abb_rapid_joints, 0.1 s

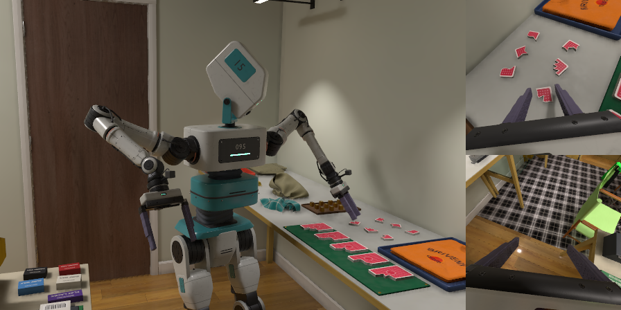R joints 31 120 -50 137 -110 32 45, 383 -420 165, 57 0 -82, 0 -100 -1, 128. L joints 53 124 -103 120 -149 15 72, 255 612 46, 52 26 -82, 44 -90 0, 61. Torso joints 386. Base. Camera 1537 -1007 664, -81 56 -17, 57 82 2
T_ROB_R: MoveAbsJ [30.6,120.1,-49.9,137.5,-109.8,31.9,45.4], vmax, fine, tool0;
T_ROB_R: g_MoveTo 127.6;
T_ROB_L: MoveAbsJ [52.9,123.8,-102.5,120.1,-148.7,15.1,72.0], vmax, fine, tool0;
T_ROB_L: g_MoveTo 61.2;
Set_torso [385.7];
Set_base [0.0,0.0,0.0];

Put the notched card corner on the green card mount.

T_ROB_R: MoveAbsJ [30.6,120.2,-49.8,137.5,-109.6,31.9,45.3], vmax, fine, tool0;
T_ROB_L: MoveAbsJ [51.9,123.7,-101.8,120.1,-148.6,15.1,72.6], vmax, fine, tool0;
Set_base [0.1,0.0,0.0];
